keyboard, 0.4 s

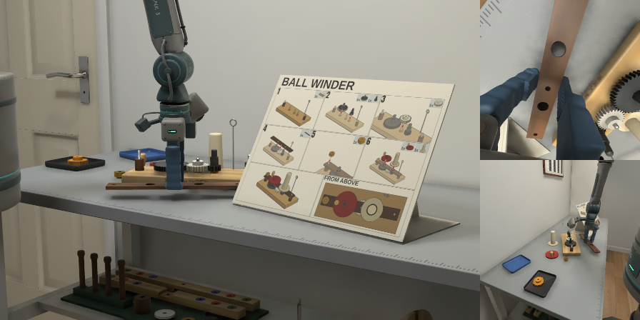R -143 333 1616, -1 100 8, 1 -8 100, 37. Base. Camera 367, 0 18 98, 100 1 0

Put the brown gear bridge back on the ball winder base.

> r6 w2 x9
